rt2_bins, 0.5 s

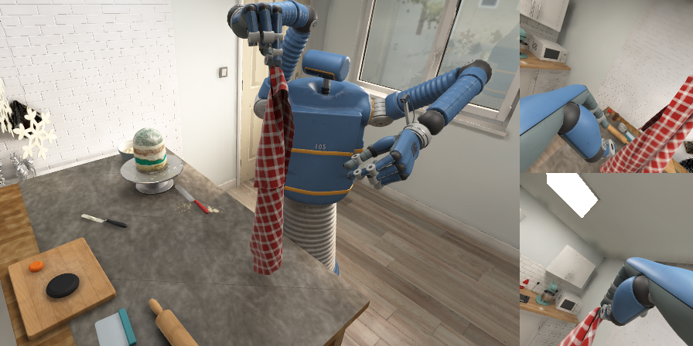R 747 -253 781, 72 26 -65, 61 22 76, 0, tips 26 59 199, 31 82 200, 11 72 101, -18 69 90. L 751 13 473, 0 -87 -50, -100 0 0, 19, tips 26 -43 198, 28 -106 200, 11 -70 120, -18 -65 106. Camera 1649 -242 960, -86 -3 -50, -6 100 5

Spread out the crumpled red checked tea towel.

0 128 128 128 128 128 128 255 128 128 128 128 128 128 128 128 128 128 128 128 128 128 128 128 128 128 223 128 128 128 128 128 128 128 128 128 128 128 128
